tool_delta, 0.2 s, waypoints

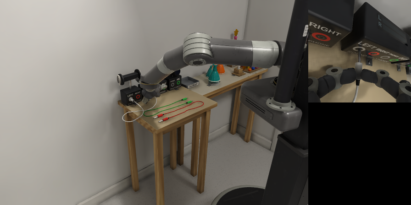R -37 657 1328, 2 66 75, 65 -58 49, 5, tips 0 -17 159, 30 100 174, 0 12 161, -30 94 176. Camera 703, -2 47 88, 100 4 0

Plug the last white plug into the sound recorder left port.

R504500503500500500495t500513492i500498500m500482488r500499500
